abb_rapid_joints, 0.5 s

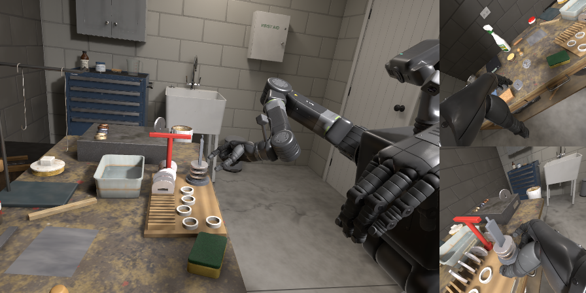R joints 128 46 -122 137 -138 106 9, 505 -256 89, 82 7 -57, 11 -99 4, 49, tips 15 4 125, 15 90 126, 6 44 74, -10 40 66, -21 39 59. L joints -28 110 85 123 100 -95 53, 380 281 238, 0 0 -100, -100 0 0, 96, tips 15 12 123, 21 -106 124, 4 -106 125, -13 -107 122, -28 -104 102. Torso joints 178. Base. Camera 657 542 411, -19 -93 -32, -98 16 12
T_ROB_R: MoveAbsJ [127.9,46.1,-122.3,136.5,-138.2,105.7,9.4], vmax, fine, tool0;
T_ROB_R: g_MoveTo 48.6;
T_ROB_R: Set_thumb [14.9,3.5,124.7];
T_ROB_R: Set_index [14.8,90.5,125.6];
T_ROB_R: Set_middle [6.0,43.7,74.3];
T_ROB_R: Set_ring [-10.2,40.4,65.8];
T_ROB_R: Set_little [-21.1,38.8,59.4];
T_ROB_L: MoveAbsJ [-27.7,109.6,85.4,123.3,99.9,-95.4,53.1], vmax, fine, tool0;
T_ROB_L: g_MoveTo 96.0;
T_ROB_L: Set_thumb [15.0,12.0,123.1];
T_ROB_L: Set_index [21.1,-105.6,124.2];
T_ROB_L: Set_middle [4.0,-106.2,125.3];
T_ROB_L: Set_ring [-12.6,-106.9,121.5];
T_ROB_L: Set_little [-28.1,-104.4,102.2];
Set_torso [178.2];
Set_base [0.0,0.0,0.0];

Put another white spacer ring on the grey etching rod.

T_ROB_R: MoveAbsJ [130.6,38.8,-117.9,133.1,-130.5,90.0,-9.3], vmax, fine, tool0;
T_ROB_R: g_MoveTo 49.0;
T_ROB_R: Set_thumb [15.0,3.4,124.7];
T_ROB_R: Set_middle [6.0,43.8,74.4];
T_ROB_R: Set_ring [-10.3,40.5,65.8];
T_ROB_R: Set_little [-20.7,38.8,59.5];
T_ROB_L: MoveAbsJ [-27.8,109.6,85.4,123.3,99.9,-95.4,53.1], vmax, fine, tool0;
Set_base [0.0,-0.1,0.0];
